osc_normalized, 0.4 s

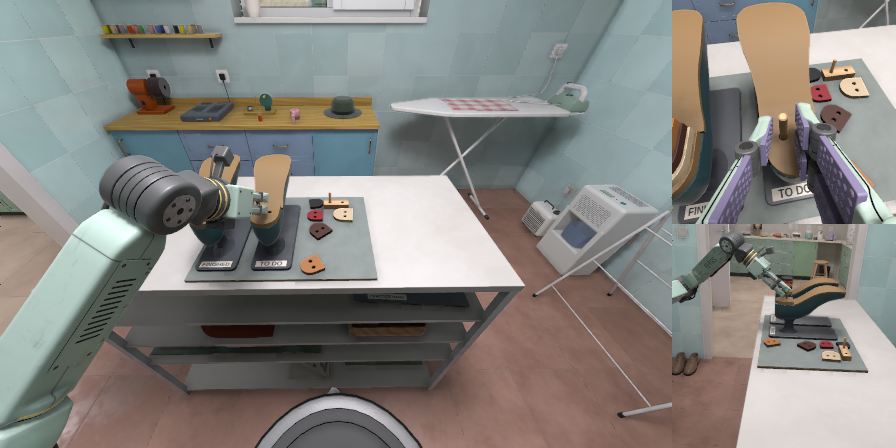R 651 185 1040, 79 -10 -61, -14 -99 -1, 21. Camera 240 2 1342, 75 2 -66, 2 -100 0

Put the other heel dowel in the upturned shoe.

[0.014, -0.051, 0.215, 0.001, 0.000, 0.008, 0.44]
